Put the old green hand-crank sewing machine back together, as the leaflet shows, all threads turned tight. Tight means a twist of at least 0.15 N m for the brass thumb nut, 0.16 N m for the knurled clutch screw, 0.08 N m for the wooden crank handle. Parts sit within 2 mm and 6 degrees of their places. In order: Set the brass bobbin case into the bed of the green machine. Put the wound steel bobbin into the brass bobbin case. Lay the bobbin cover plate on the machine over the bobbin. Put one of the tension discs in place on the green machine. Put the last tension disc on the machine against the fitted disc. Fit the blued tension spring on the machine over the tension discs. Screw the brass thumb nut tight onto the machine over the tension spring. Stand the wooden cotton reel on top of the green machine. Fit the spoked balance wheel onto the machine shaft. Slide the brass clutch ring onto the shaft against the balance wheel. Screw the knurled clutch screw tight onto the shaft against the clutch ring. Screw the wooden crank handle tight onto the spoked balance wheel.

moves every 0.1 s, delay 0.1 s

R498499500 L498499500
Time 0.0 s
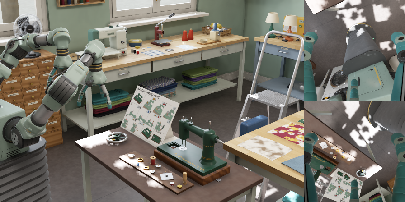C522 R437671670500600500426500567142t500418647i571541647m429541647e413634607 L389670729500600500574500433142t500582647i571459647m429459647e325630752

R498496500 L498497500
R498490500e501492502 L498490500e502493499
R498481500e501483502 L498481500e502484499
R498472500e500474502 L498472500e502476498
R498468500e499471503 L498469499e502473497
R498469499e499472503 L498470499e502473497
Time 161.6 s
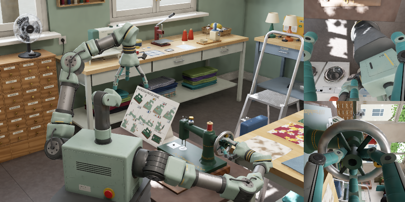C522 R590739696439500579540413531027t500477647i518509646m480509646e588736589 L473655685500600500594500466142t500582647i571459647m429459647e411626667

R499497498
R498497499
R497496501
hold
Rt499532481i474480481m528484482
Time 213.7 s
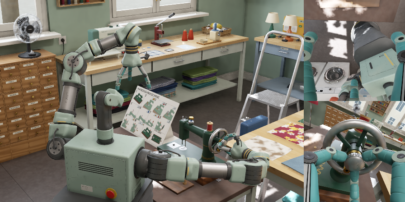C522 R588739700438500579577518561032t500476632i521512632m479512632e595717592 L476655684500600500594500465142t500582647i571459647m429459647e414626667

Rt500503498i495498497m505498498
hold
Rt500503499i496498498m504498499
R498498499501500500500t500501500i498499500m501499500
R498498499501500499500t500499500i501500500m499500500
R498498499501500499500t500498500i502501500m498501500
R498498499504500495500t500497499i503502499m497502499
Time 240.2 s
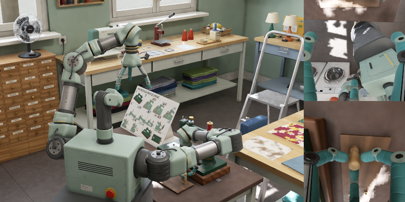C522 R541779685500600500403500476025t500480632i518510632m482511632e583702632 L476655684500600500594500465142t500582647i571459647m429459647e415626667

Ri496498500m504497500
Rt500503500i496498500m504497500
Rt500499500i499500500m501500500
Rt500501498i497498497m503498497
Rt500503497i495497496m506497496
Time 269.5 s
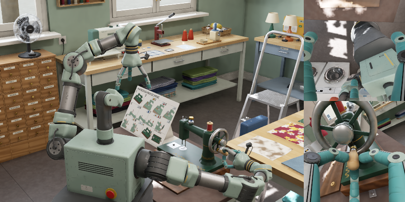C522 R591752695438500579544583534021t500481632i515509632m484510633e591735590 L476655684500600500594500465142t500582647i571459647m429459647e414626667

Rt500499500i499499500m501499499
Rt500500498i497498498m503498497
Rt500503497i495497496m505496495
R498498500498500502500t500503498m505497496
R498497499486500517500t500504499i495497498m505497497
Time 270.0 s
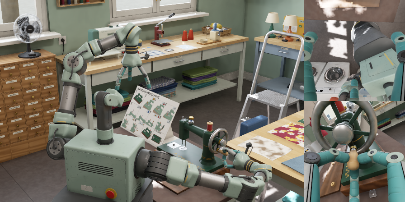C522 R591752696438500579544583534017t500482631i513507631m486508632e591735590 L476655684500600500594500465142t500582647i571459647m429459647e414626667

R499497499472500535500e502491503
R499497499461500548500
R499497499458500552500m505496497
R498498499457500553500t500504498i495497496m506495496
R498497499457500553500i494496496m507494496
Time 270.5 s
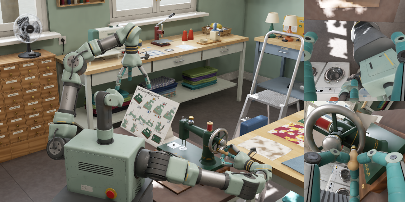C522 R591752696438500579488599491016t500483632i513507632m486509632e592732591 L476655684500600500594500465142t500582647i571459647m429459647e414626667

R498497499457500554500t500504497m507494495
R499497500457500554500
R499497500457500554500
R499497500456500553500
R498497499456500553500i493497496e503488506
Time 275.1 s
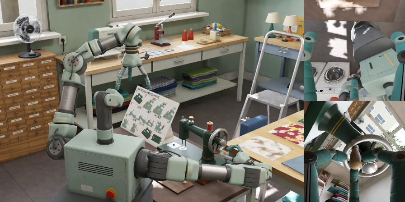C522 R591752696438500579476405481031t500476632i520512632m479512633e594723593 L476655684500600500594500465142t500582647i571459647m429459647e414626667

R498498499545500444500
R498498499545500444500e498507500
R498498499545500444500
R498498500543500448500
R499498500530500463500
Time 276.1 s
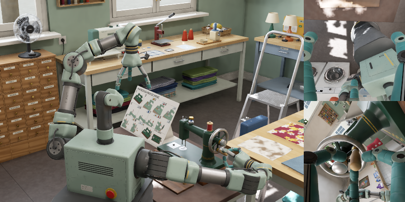C522 R591752696438500579424524440031t500476632i520512632m479512633e593728592 L476655684500600500594500465142t500582647i571459647m429459647e414626667

Rt500505501i497498501m504498500
Rt500506501i496498501m505498500
Rt500505500i496498500m505498500
Rt500504500i495497500m505497500
Rt500503500i495497500m504497500
Rt500503500i496498500m500500499
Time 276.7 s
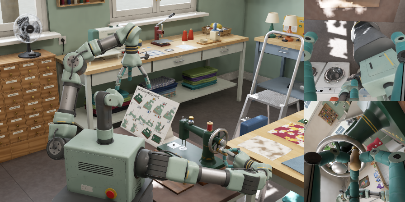C522 R591752696438500579424524440021t500482633i516509633m484510633e593728592 L476655684500600500594500465142t500582647i571459647m429459647e414626667

Rt500500498i497499497m504498497
Rt500504496i492496493m509495493
R498498500498500503500t500505495i490495492m511494492
R499498499486501517500t500505497i491496494m510495494
R499498499472501534500
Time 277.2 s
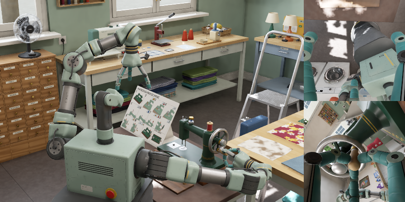C522 R591752696438500579424523440016t500484631i514507632m486508632e593728592 L476655684500600500594500465142t500582647i571459647m429459647e414626667

R499498498463500546500
R499498499459500550500t500506496i489496493m511494493
R499498499459500551500t500507496i488495492m512493492e502491508
R499498499458500551500i487494491m513493491
R499498499458500552500
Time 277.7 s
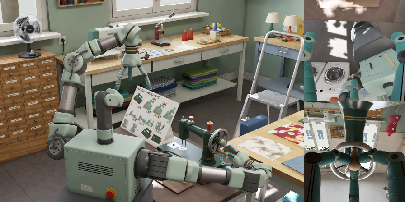C522 R591752696439500579434446448015t500485631i514507632m486508632e594725592 L476655684500600500594500465142t500582647i571459647m429459647e414626667

R499498499458500552500
R499498499458500552500
R499498499458500551500
R499498499458500551500
R499498498459500552500
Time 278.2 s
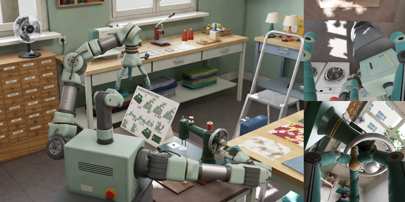C522 R591752696439500579501400501015t500484631i515506632m486508632e594722594 L476655684500600500594500465142t500582647i571459647m429459647e414626667

R499498499459500552500t500507495i485496491m511492491
R500498499458500552500e500491510
R500498499458500552500i483499491m509490492
R500498499460500549500
R500498499472500534500i483501491m507487492
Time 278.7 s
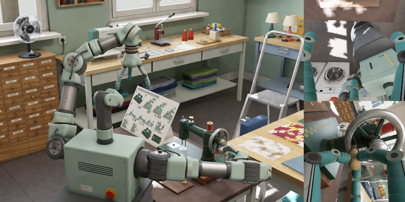C522 R590752696438500579567448553016t500484631i516503632m489511632e594718596 L476655684500600500594500465142t500582647i571459647m429459647e414626667

R500498500485500518500
hold
Rt500510494i486499492m506486492
hold
R499499499501500498500
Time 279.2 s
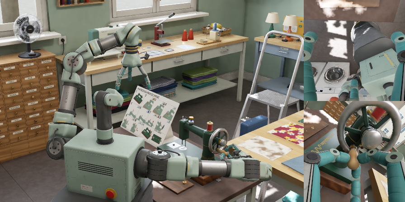C522 R591751696438500579578485561015t500482632i513507631m489510632e595717597 L476655684500600500594500465142t500582647i571459647m429459647e414626667

R499499500508500490500
R500499500514500482500
R500499500513500483500i488496492m507488492
R500499500508500490500
Ri490494493
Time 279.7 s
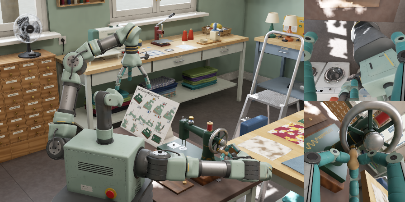C522 R591751696438500579574465558015t500482632i512508631m486507632e595717596 L476655684500600500594500465142t500582647i571459647m429459647e414626667

hold
hold
hold
R499500500t500511493i491493493
hold
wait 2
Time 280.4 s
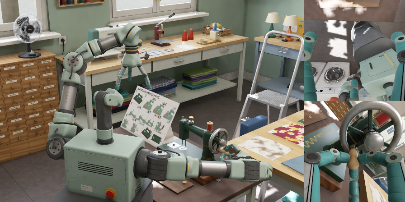C522 R591751696438500579573463557016t500481632i512508632m486506632e594718597 L476655684500600500594500465142t500582647i571459647m429459647e414626667

Rt500505497i496496497m504495497
Rt500499500i499500500m501500500
Rt500498500i501501500m499501500
Rt500497500i502502500m497501500
Rt500497500i503502500m496502500
Rt500495500i506503500m494503500
Rt500497500i507503500m495504500
Ri505502500
hold
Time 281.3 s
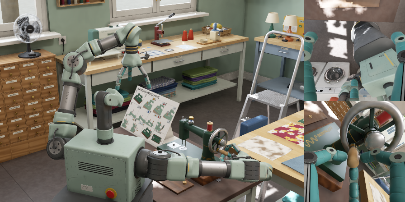C522 R591752696438500579573463557028t500476632i518511632m481510632e594718597 L476655684500600500594500465142t500582647i571459647m429459647e414626667

hold
R500497497
R503498494
R507498488
R512498482
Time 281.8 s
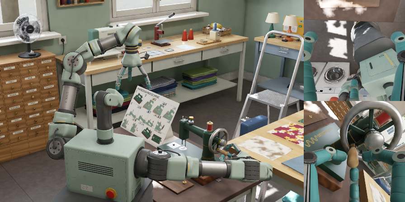C522 R592752696438500579573463557032t500476632i521512632m479511632e594718596 L476655684500600500594500465142t500582647i571459647m429459647e414626667

R514492474m500501501
R512481464
R506469457
R499460455
R495460460
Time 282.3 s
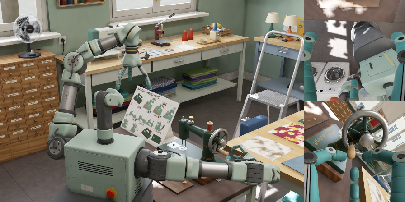C522 R597747684439500579573463557032t500476632i521512632m479512633e596714586 L476655684500600500594500465142t500582647i571459647m429459647e414626667

R493466468
R495476479
R497487489
R498494496
hold
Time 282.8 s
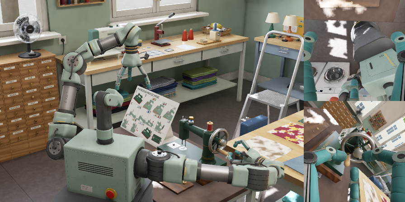C522 R596734671439500579573462557032t500476632i521512632m479512633e595709569 L476655684500600500594500465142t500582647i571459647m429459647e414626667

hold
hold
R499506506497500504500
R501516514493500509500
R502526522489500513500
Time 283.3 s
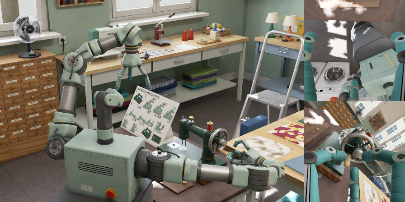C522 R596734671438500579573464557032t500476632i521512632m479512633e595709570 L476655684500600500594500465142t500582647i571459647m429459647e414626667

R504531526487500515500
R503533529487500517500
R500532530487501516500e499515548
R491523532491501512500
R482512533495501507500
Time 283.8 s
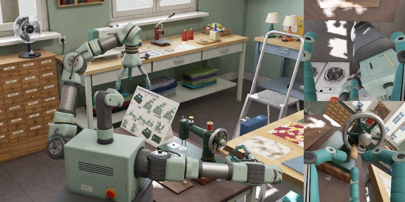C522 R598748682438500578578492562032t500476632i521512632m479512633e595715587 L476655684500600500594500465142t500582647i571459647m429459647e414626667

R478503530
R480500524
R487498516499500500500
R495498509
R500498505
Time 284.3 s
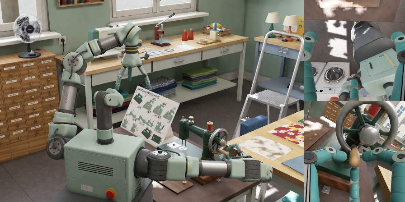C522 R591752695438499579579500562032t500476632i521512632m479512633e595716596 L476655684500600500594500465142t500582647i571459647m429459647e414626667

R502498503
R502498502
R502498502
hold
hold
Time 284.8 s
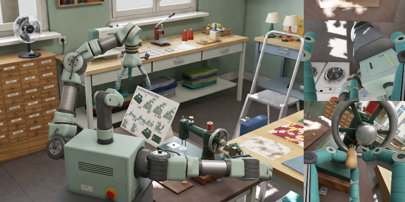C522 R592752697438500579579501562032t500476632i521512632m479512633e594717598 L476655684500600500594500465142t500582647i571459647m429459647e414626667

hold
R498498496
R499498491501500499500
R505498483
R511497476
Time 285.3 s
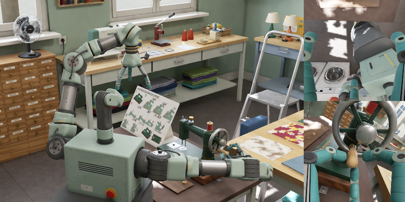C522 R592752695438500579579500562032t500476632i521512632m479512633e594717598 L476655684500600500594500465142t500582647i571459647m429459647e414626667

R514488465
R512477457
R506465453
R498459455
R494461462
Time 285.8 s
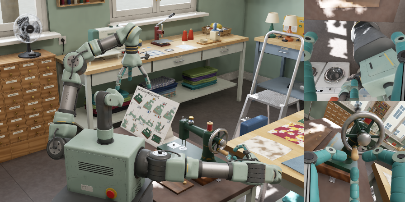C522 R597744679439500579579499561032t500476632i521512632m479512633e596713584 L476655684500600500594500465142t500582647i571459647m429459647e414626667

R494469471
R496481482
hold
hold
hold
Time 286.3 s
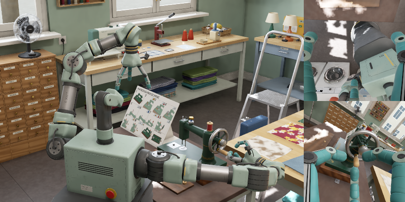C522 R596734670439500579579500561032t500476632i521512632m479512633e594709569 L476655684500600500594500465142t500582647i571459647m429459647e414626667

hold
hold
hold
hold
hold
hold
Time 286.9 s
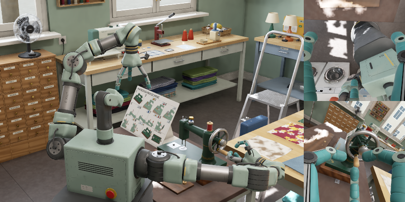C522 R596734670438500579579499562032t500476632i521512632m479512633e594709569 L476655684500600500594500465142t500582647i571459647m429459647e414626667

hold
hold
hold
hold
hold
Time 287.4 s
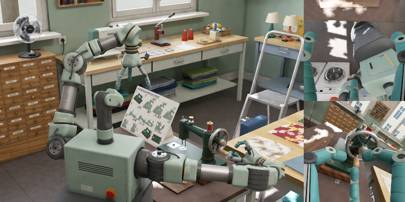C522 R596734670438500579579499562032t500476632i521512632m479512633e594709569 L476655684500600500594500465142t500582647i571459647m429459647e414626667

done
